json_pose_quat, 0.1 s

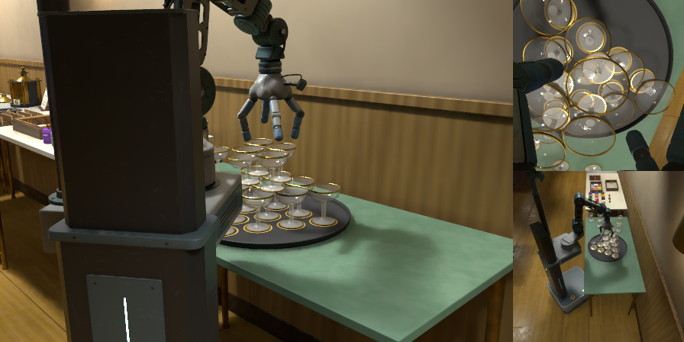R 464 -113 954, 0 0 -100, -31 95 0, 105, tips 0 -62 157, 126 0 136, 0 62 158, -126 0 136. Base. Camera -918 -350 1227, 95 19 -26, 19 -98 -2
{"arm": {"position": [0.464, -0.113, 0.954], "rotation": [0.001, -0.159, 0.987, -0.002], "gripper": 0.105, "thumb": [0.000, -0.062, 0.157], "index": [0.126, 0.000, 0.136], "middle": [0.000, 0.062, 0.158], "ring": [-0.126, 0.000, 0.136]}, "base": [0.000, 0.000, 0.000]}

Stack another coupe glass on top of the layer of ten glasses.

{"base": [-0.005, 0.000, 0.005]}
